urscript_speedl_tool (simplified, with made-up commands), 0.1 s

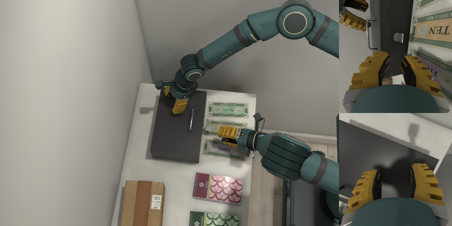R -70 1254 624, -36 92 -14, -36 0 93, 50. L 105 1286 501, -85 40 34, 36 92 -16, 21. Camera 1365, -6 91 42, 100 7 0

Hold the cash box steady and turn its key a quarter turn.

right: speedl(in_tool([-0.015, 0.000, 0.038, 0.00, 0.00, 0.00]), a=5)
right: rq_move(113)
left: speedl(in_tool([0.061, 0.032, -0.006, 0.14, 0.08, 0.02]), a=5)
left: rq_move(199)
